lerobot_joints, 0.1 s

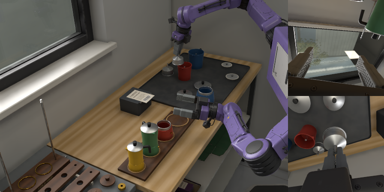R joints 145 65 38 107 -57 -96 -77, 510 -390 225, 20 -18 -96, 66 75 0, 7. L joints 60 33 82 118 -73 96 -109, 526 15 180, 98 -17 14, 17 98 0, 94. Torso joints 695. Camera 592 1180 940, 5 -85 -52, -100 -3 -5
{"right_j1.pos": 144.7, "right_j2.pos": 65.3, "right_j3.pos": 38.1, "right_j4.pos": 107.2, "right_j5.pos": -56.8, "right_j6.pos": -96.0, "right_j7.pos": -76.6, "right_grip.pos": 7, "left_j1.pos": 59.8, "left_j2.pos": 33.0, "left_j3.pos": 82.4, "left_j4.pos": 117.6, "left_j5.pos": -72.5, "left_j6.pos": 96.2, "left_j7.pos": -109.0, "left_grip.pos": 100, "t1.pos": 695.4}

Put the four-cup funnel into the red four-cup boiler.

{"right_j1.pos": 140.9, "right_j2.pos": 54.4, "right_j3.pos": 42.4, "right_j4.pos": 106.9, "right_j5.pos": -52.5, "right_j6.pos": -90.8, "right_j7.pos": -78.1, "right_grip.pos": 0, "left_j1.pos": 59.9, "left_j2.pos": 33.1, "left_j3.pos": 82.4, "left_j4.pos": 117.6, "left_j5.pos": -72.4, "left_j6.pos": 96.1, "left_j7.pos": -108.9, "left_grip.pos": 100, "t1.pos": 695.4}
